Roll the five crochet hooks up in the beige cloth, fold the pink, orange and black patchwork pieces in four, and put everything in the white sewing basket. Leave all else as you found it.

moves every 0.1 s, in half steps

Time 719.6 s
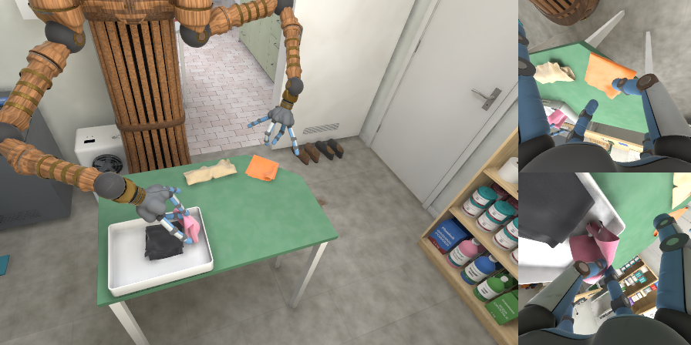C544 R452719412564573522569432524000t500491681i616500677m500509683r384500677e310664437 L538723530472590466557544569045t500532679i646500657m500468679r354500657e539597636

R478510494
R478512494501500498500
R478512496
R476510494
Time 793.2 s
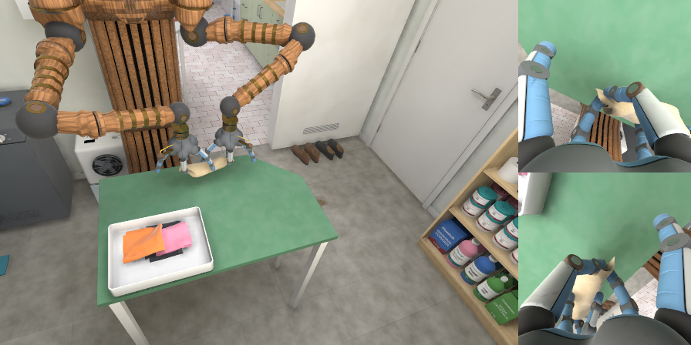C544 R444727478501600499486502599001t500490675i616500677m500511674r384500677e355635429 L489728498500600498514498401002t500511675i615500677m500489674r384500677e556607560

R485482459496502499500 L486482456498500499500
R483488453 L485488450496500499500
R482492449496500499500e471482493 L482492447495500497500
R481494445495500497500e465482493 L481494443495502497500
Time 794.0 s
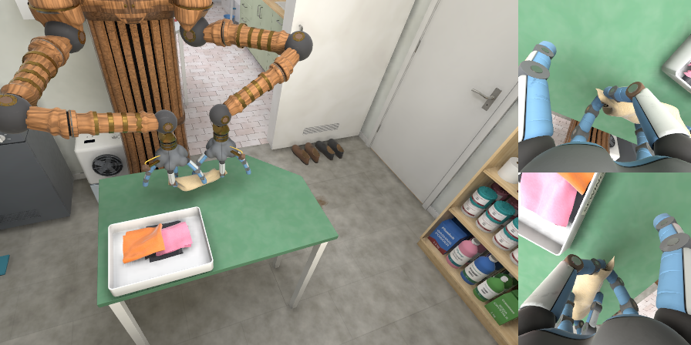C544 R437723455503600492488508599001t500490675i616500677m500511674r384500677e340628426 L483725474503600493512492401002t500511675i615500677m500489674r384500677e551609541

R481494445496502499500 L481496443496502499500e480506449
R481496445495502497500t500509495 L482496443493502498500
R481496445495500497500 L482494443493500498500
R481496445493500498500 L483494445495500497500
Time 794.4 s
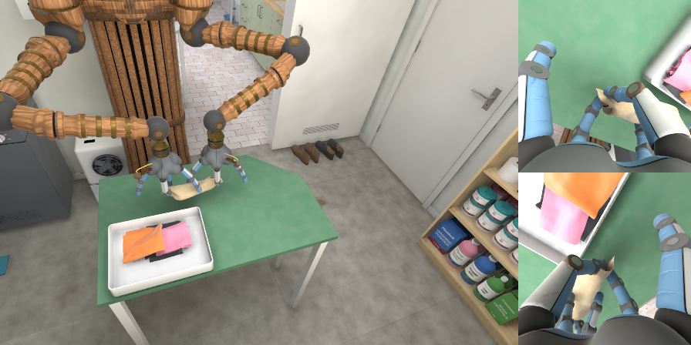C544 R433723441504599489489512599001t500490675i616500677m500511674r384500677e333627425 L479725460504599489511489401002t500511675i615500677m500489674r384500677e547610532

R481496445e479486499 L483496445495502497500
R481496445496502499500e477490500 L482496443493502498500
R481494445495502497500m500487492e473496501 L481496443
R481496445493502498500e475494500 L481496443494500500500
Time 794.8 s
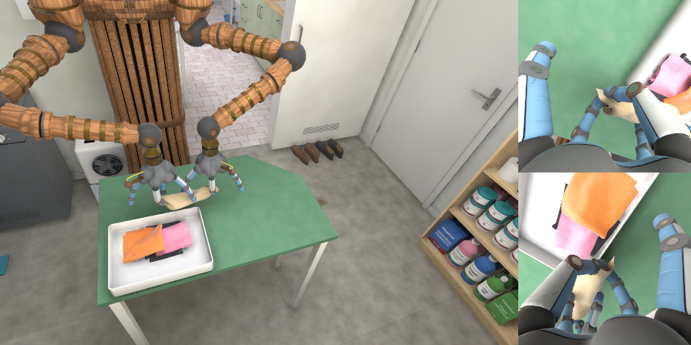C544 R430722428506599485490515598001t500490676i616500677m500511674r384500677e327625425 L476724447505599486510485402002t500511675i615500677m500489674r384500677e543611522

R481496445493502498500 L482496443493500498500
R481496445495502497500 L483496445493500498500
R482498447495502497500 L483498445493502498500
R482500447493502498500 L483498445493502498500
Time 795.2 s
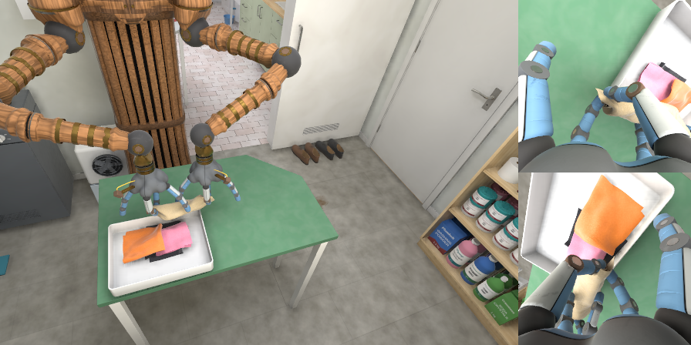C544 R426722416507598481492519598001t500490676i616500677m500511674r384500677e322624425 L473724434507598482509481402002t500511675i615500677m500489674r384500677e538614515

R481498445493500498500 L483498445493502498500e468506457
R482498447493500498500 L481498445493502498500
R482498447493502498500e486498502 L482498443493500498500
R482498447493502498500e486496502 L483498445493500498500
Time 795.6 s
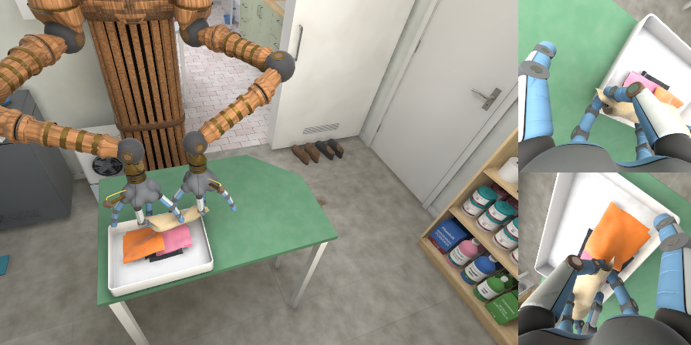C544 R423722403508597477493524597001t500490676i616500677m500511674r384500677e317623426 L469724421508597478508477403002t500511675i615500677m500489674r384500677e532615506

R481498445493502498500e486498502 L483498445493502498500
R483498446495502497500 L483498445493502498500
R483498445495502497500 L485498444493500496500
R483498446493500498500 L485498444493500496500
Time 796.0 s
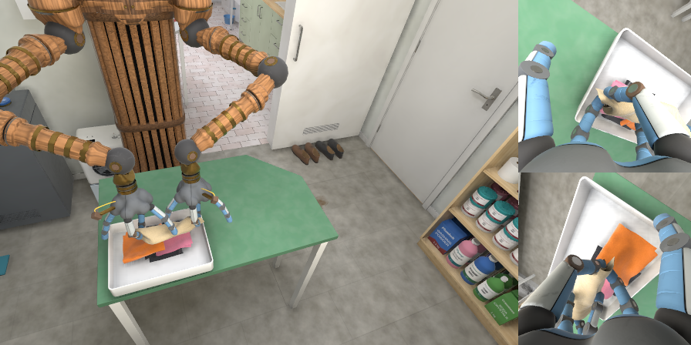C544 R419722391509596474494527596001t500490676i616500677m500511674r384500677e314623426 L466724408510596474506473404002t500511675i615500677m500489674r384500677e525617499

R482498447493500498500 L483498445493502498500
R482498449493502498500 L483500446493502498500
R485500450493502496500e496506501 L486500448493500498500e463512469
R487504454493502498500e500506500 L487502452493500498500e464512473
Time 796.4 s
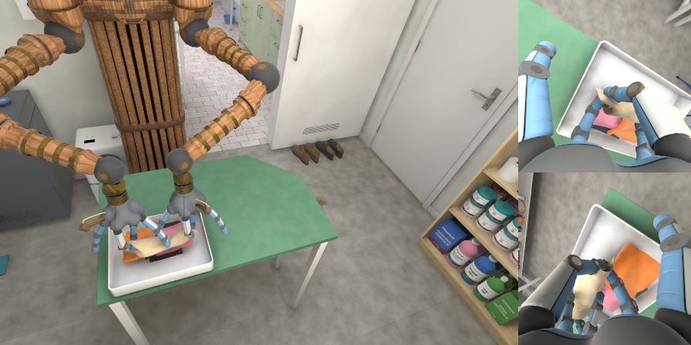C544 R416723378511594469495531595001t500490676i616500677m500511674r384500677e312624427 L462725395511595470505469405002t500511675i615500677m500490674r384500677e518620492

R489508458493500498500e504512501 L490506457493500498500e470516475
R493512467495500497500e508514500 L494512464493500498500e473522478
R495512472495502497500e508516500 L496512470e477520483
R497512480496500499500 L497512480496500499500e480518487
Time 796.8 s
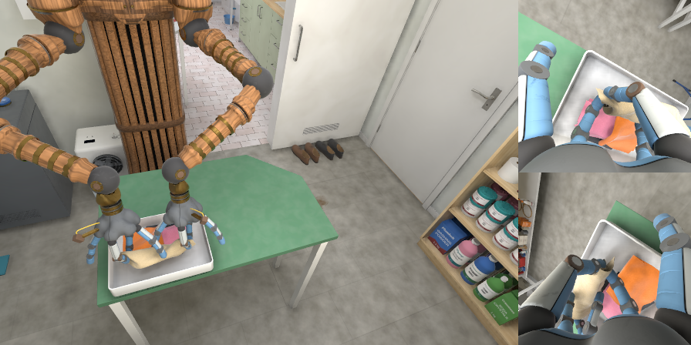C544 R414726371512593466496534594001t500489676i616500677m500511674r384500677e312626427 L461728387512594467504466406002t500511675i615500677m500490674r384500677e512622488

R498510486496500499500 L499510488496500499500
R500506492 L500508494496500499500
R501504498 L501506498
hold
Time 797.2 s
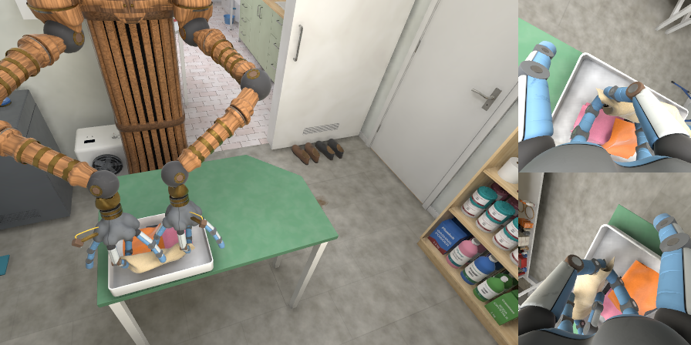C544 R414728368513593465496536593001t500489676i616500677m500511674r384500677e312627427 L461730385513593465504464407002t500511675i615500677m500490674r384500677e511624487

R501498502 L501498502
hold
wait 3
R501496504 L503498503
hold
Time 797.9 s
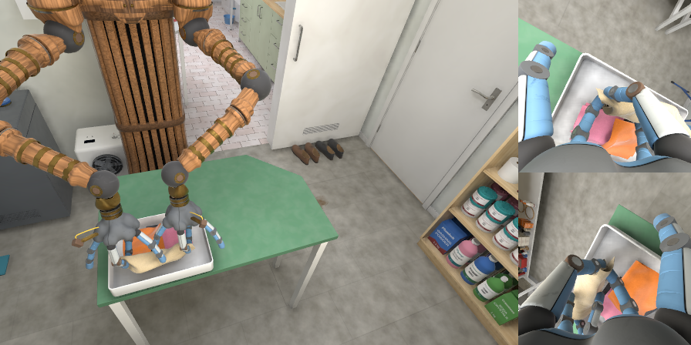C544 R414728368513593465496536593001t500489676i616500677m500511674r384500677e312627427 L461729385513593465504464407002t500511675i615500677m500490674r384500677e511624487

R501496504
R501498504
hold
hold
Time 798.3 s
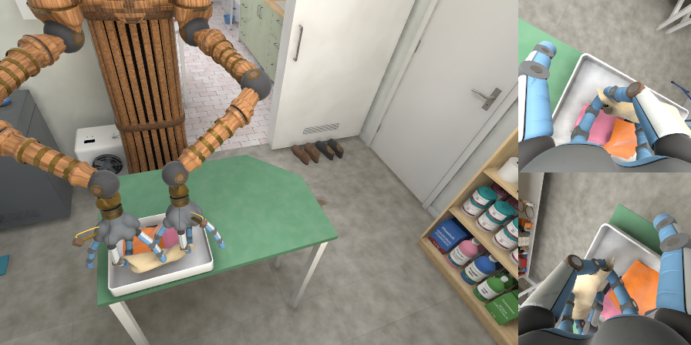C544 R414727369513593465496536593001t500489676i616500677m500511674r384500677e312627427 L461730385513593465504464407002t500511675i615500677m500490674r384500677e511624487

R501500502
R501502502 L501502502
R501508504 L501508502
R501512504 L499512504
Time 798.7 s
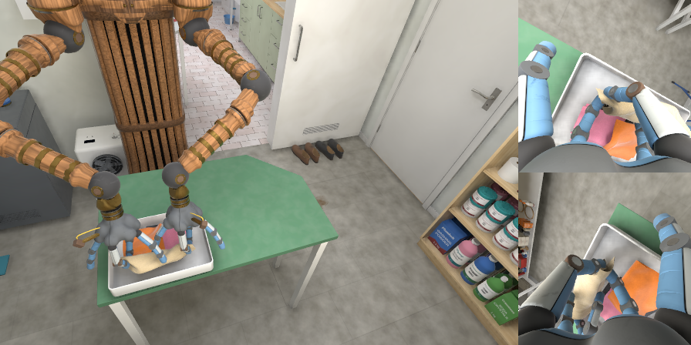C544 R415729369512593465496536593001t500489676i616500677m500511674r384500677e313628427 L461731385513593465504464407002t500511675i615500677m500490674r384500677e511625487

R499514502 L501512504
R499514502 L501512502
R501516504 L501514502
R501516504 L499514502
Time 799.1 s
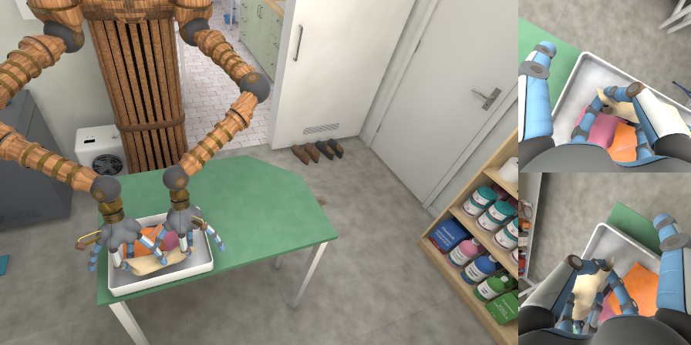C544 R414733369512593465496536593001t500489676i616500677m500511674r384500677e313630427 L461735385513593465504464407002t500511675i615500677m500490674r384500677e510627487

R501516504 L499514502
R501516502 L501514502
R499516502 L501514504
R499514502 L501514504
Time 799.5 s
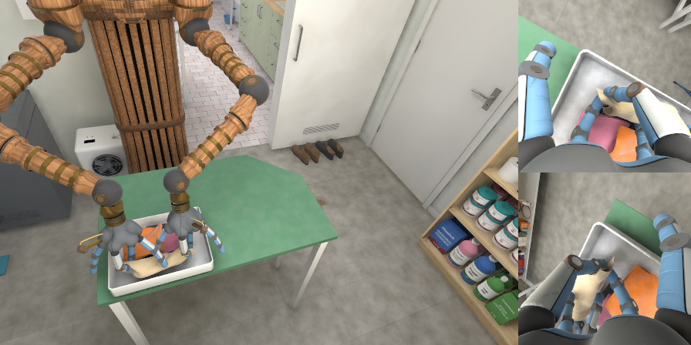C544 R414737369513593465496536593001t500489676i616500677m500511674r384500677e314633428 L461738385513593465504464407002t500511675i615500677m500490674r384500677e510630487

R499514504 L501514502
R501516504 L501514502
R501518504 L499514504
R501516502 L499514504
